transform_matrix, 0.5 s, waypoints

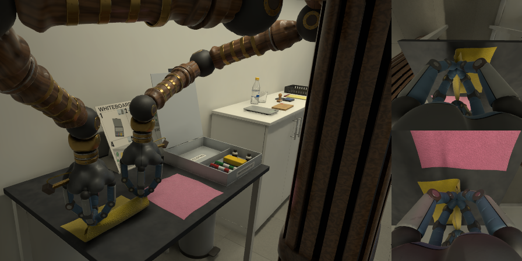R 433 203 70, 0 3 -100, -71 70 3, 1, tips 0 -11 176, 12 2 176, 0 10 175, -9 -1 175. L 429 387 66, 0 -5 -100, 70 71 -4, 2, tips 0 12 176, 12 -2 177, 0 -9 175, -9 1 175. Base. Camera -204 799 560, 56 -78 -30, -80 -60 6
right matrix: -0.705 -0.709 -0.003 0.433 -0.709 0.705 0.035 0.203 -0.022 0.027 -0.999 0.070; gripper: 0.001; thumb: 0.000 -0.011 0.176; index: 0.012 0.002 0.176; middle: 0.000 0.010 0.175; ring: -0.009 -0.001 0.175
left matrix: -0.712 0.702 -0.004 0.429 0.701 0.711 -0.049 0.387 -0.031 -0.038 -0.999 0.066; gripper: 0.002; thumb: 0.000 0.012 0.176; index: 0.012 -0.002 0.177; middle: 0.000 -0.009 0.175; ring: -0.009 0.001 0.175
base: 0.000 0.000 0.000

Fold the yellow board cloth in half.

right matrix: -0.696 -0.718 -0.004 0.513 -0.717 0.696 0.038 0.209 -0.025 0.029 -0.999 0.064; gripper: 0.000; thumb: 0.000 0.004 0.167; index: -0.012 0.000 0.160; middle: 0.000 -0.013 0.160; ring: 0.012 0.000 0.160
left matrix: -0.726 0.688 0.000 0.505 0.687 0.725 -0.047 0.393 -0.033 -0.034 -0.999 0.061; gripper: 0.000; thumb: 0.000 -0.003 0.166; index: -0.013 0.000 0.160; middle: 0.000 0.012 0.160; ring: 0.014 0.000 0.160
